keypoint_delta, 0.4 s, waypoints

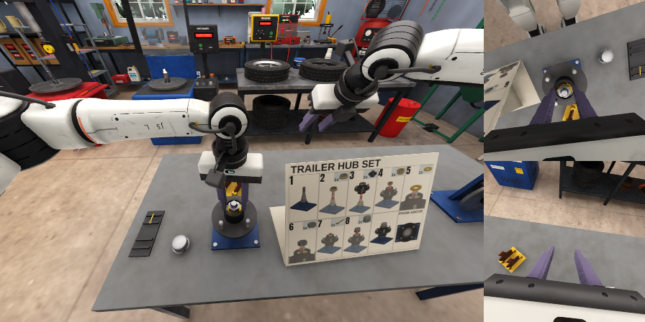R 218 256 440, -3 82 57, 100 0 5, 50. L -21 382 246, 0 100 0, -100 0 7, 42. Base. Camera 1337, 0 67 74, 100 0 0

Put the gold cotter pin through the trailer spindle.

R500500500 L481466501508500489493500510 B500500500
